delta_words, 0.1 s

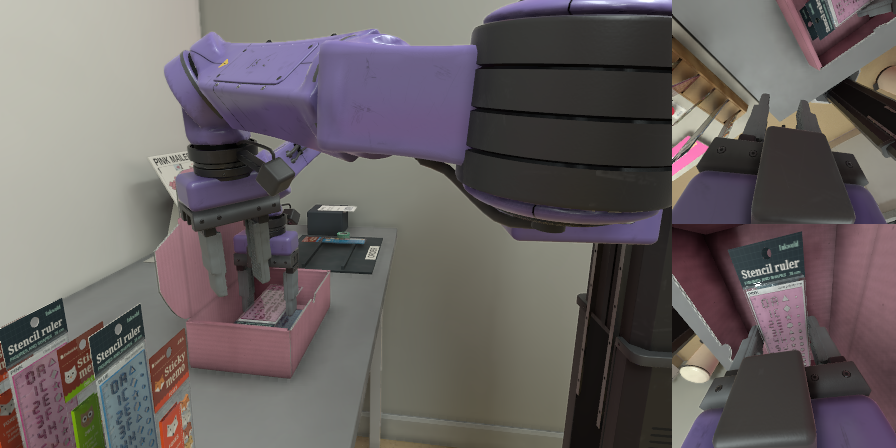R -113 305 710, 1 100 0, -98 1 20, 64. L -110 176 491, 3 99 14, 83 -10 54, 40. Base. Camera 358, 0 23 97, 100 1 0

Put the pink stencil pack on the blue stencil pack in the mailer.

R right 1 down 31 away 1 tipaway 0 close 3 L right 0 tipaway 0 B500500500
